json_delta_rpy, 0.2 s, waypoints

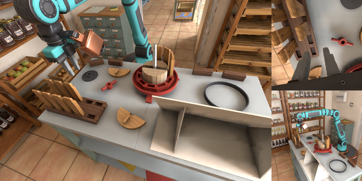R 729 -364 198, 0 1 -100, -91 41 0, 28. Camera 1179 -123 508, -68 0 -74, 11 99 -10

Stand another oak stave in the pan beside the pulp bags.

{"arm": {"position": {"x": 13.8, "y": -47.2, "z": -23.2}, "rotation": {"roll": -0.5, "pitch": 0.0, "yaw": -0.1}}}
